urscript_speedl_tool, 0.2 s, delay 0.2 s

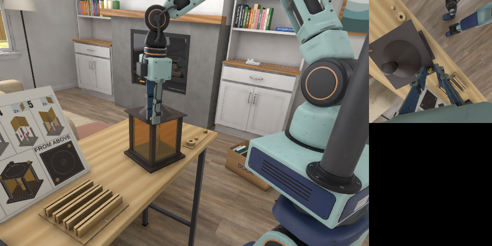R -78 273 680, -1 100 0, 55 1 -83, 28. Base. Camera 1277, 3 39 92, 100 -8 0

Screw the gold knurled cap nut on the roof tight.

speedl(in_tool([0.004, 0.003, 0.000, 0.01, -0.03, -1.91]), a=5)
rq_move(204)
set_base([0.000, 0.000, 0.00])
